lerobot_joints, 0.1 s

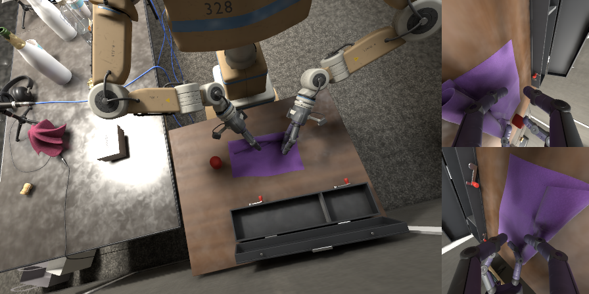R joints 63 28 -101 114 -23 -53 -61, 386 -37 59, 53 44 -73, -76 -13 -63, 28, tips 0 -22 146, 0 23 147. L joints 61 30 -121 106 29 -42 -101, 422 55 47, 67 -52 -53, 54 -14 83, 26, tips 0 22 146, 0 -21 147. Torso joints 516. Base. Camera 629 -106 797, -33 -6 -94, 20 97 -14
{"right_j1.pos": 63.0, "right_j2.pos": 28.0, "right_j3.pos": -101.2, "right_j4.pos": 114.2, "right_j5.pos": -23.0, "right_j6.pos": -53.2, "right_j7.pos": -60.9, "right_grip.pos": 22, "right_thumb_x.pos": 0.0, "right_thumb_y.pos": -21.7, "right_thumb_z.pos": 145.9, "right_index_x.pos": 0.0, "right_index_y.pos": 22.6, "right_index_z.pos": 146.8, "left_j1.pos": 60.8, "left_j2.pos": 30.2, "left_j3.pos": -121.3, "left_j4.pos": 106.0, "left_j5.pos": 28.7, "left_j6.pos": -42.2, "left_j7.pos": -100.7, "left_grip.pos": 21, "left_thumb_x.pos": 0.0, "left_thumb_y.pos": 21.8, "left_thumb_z.pos": 146.1, "left_index_x.pos": 0.0, "left_index_y.pos": -20.8, "left_index_z.pos": 147.1, "t1.pos": 515.6, "forward.pos": 0.0, "left.pos": 0.0, "turn_left.pos": 0.0}

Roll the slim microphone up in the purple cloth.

{"right_j1.pos": 62.7, "right_j2.pos": 27.0, "right_j3.pos": -99.0, "right_j4.pos": 112.3, "right_j5.pos": -30.9, "right_j6.pos": -50.2, "right_j7.pos": -54.9, "right_grip.pos": 21, "right_thumb_x.pos": 0.0, "right_thumb_y.pos": -21.8, "right_thumb_z.pos": 145.9, "right_index_x.pos": 0.0, "right_index_y.pos": 21.5, "right_index_z.pos": 146.7, "left_j1.pos": 59.5, "left_j2.pos": 29.9, "left_j3.pos": -122.2, "left_j4.pos": 104.8, "left_j5.pos": 32.1, "left_j6.pos": -41.1, "left_j7.pos": -103.1, "left_grip.pos": 28, "left_thumb_x.pos": 0.0, "left_thumb_y.pos": 21.9, "left_thumb_z.pos": 146.1, "left_index_x.pos": 0.0, "left_index_y.pos": -29.6, "left_index_z.pos": 147.6, "t1.pos": 515.2, "forward.pos": 0.0, "left.pos": 0.1, "turn_left.pos": 0.0}
